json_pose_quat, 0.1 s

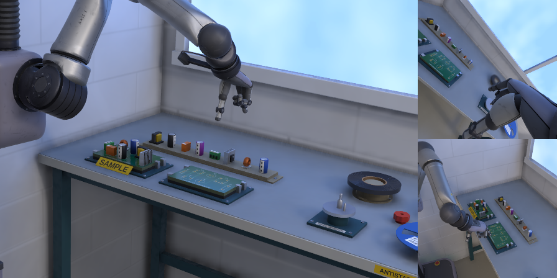R 356 -418 286, 0 0 -100, 100 0 0, 61, tips 13 -11 103, 13 89 104, 5 37 63, -9 34 56. Base. Camera -856 -1322 715, 74 59 -31, 64 -77 6
{"arm": {"position": [0.356, -0.418, 0.286], "rotation": [0.001, -0.707, -0.707, -0.001], "gripper": 0.061, "thumb": [0.013, -0.011, 0.103], "index": [0.013, 0.089, 0.104], "middle": [0.005, 0.037, 0.063], "ring": [-0.009, 0.034, 0.056]}, "base": [0.000, 0.000, 0.000]}

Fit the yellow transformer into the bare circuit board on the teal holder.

{"arm": {"position": [0.356, -0.418, 0.287], "thumb": [0.013, -0.010, 0.103], "index": [0.014, 0.089, 0.104], "ring": [-0.009, 0.034, 0.055]}, "base": [-0.002, -0.004, 0.030]}
